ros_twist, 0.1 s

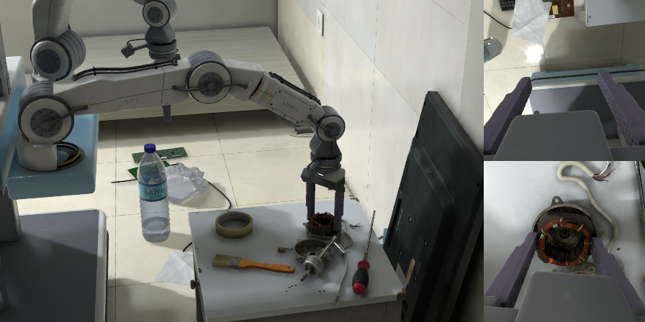R 867 -140 44, 0 0 -100, 68 -73 0, 63. L 527 89 253, 0 0 -100, 0 -100 0, 80. Camera 475 -1714 996, 11 89 -44, 99 -14 -2

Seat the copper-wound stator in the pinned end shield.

right_twist: {linear: {x: 0.000, y: 0.003, z: -0.005}, angular: {x: 0.00, y: 0.00, z: 0.00}}
right_gripper: {position: 0.053}
left_twist: {linear: {x: 0.000, y: 0.000, z: 0.000}, angular: {x: 0.00, y: 0.00, z: 0.00}}
left_gripper: {position: 0.080}
